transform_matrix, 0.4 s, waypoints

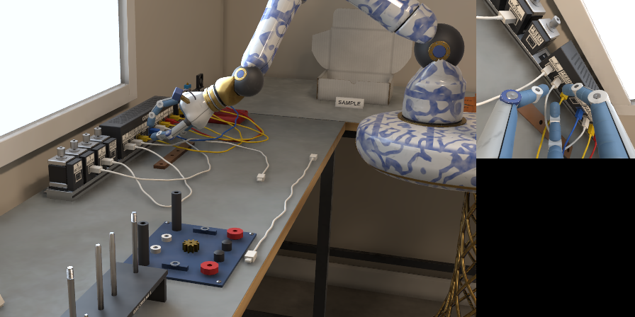R 681 203 81, 85 8 -53, 28 -91 31, 27, tips 0 -21 146, 18 10 146, -21 10 147. Base. Camera 69 1689 527, 25 -92 -31, -96 -27 2
matrix: 0.450 0.282 0.847 0.681 0.415 -0.906 0.081 0.203 0.791 0.315 -0.525 0.081; gripper: 0.027; thumb: 0.000 -0.021 0.146; index: 0.018 0.010 0.146; middle: -0.021 0.010 0.147
base: 0.000 0.000 0.000

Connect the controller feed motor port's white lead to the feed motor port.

matrix: 0.174 0.611 0.773 0.612 0.564 -0.705 0.430 0.201 0.807 0.361 -0.467 0.089; gripper: 0.026; index: 0.019 0.011 0.146; middle: -0.018 0.010 0.147
